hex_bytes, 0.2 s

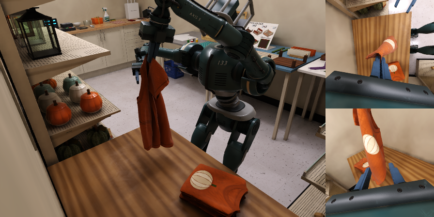R -112 405 1010, 9 30 -95, -100 0 -9, 50. L -54 237 794, -28 96 9, 91 23 35, 2. Base. Camera 1551, -3 49 87, 100 6 0

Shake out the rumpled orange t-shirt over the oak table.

8008008008008008008C67E87E68088016CA8ECFFF800800800
